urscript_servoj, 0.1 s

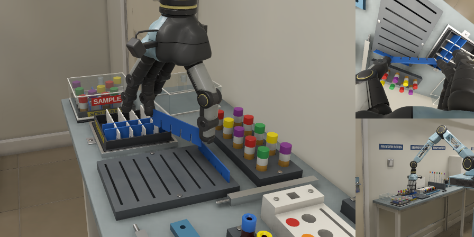R joints 21 49 35 107 -43 38 -72, 692 58 88, -1 1 -100, -37 93 1, 118, tips 0 -73 176, 30 100 174, 0 68 178, -30 106 172. Torso joints 591. Camera 439 -536 370, 36 84 -41, 92 -39 1
servoj([0.3699, 0.8589, 0.6028, 1.8734, -0.7524, 0.6613, -1.2535])
rq_move(58)
set_thumb([0.000, -0.073, 0.176])
set_index([0.030, 0.100, 0.174])
set_middle([0.000, 0.068, 0.178])
set_ring([-0.030, 0.106, 0.172])
set_torso([0.591])

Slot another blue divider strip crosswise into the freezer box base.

servoj([0.3596, 0.8739, 0.6532, 1.8894, -0.8175, 0.6810, -1.4225])
rq_move(83)
set_thumb([0.000, -0.068, 0.177])
set_middle([0.000, 0.060, 0.179])
set_ring([-0.030, 0.111, 0.168])
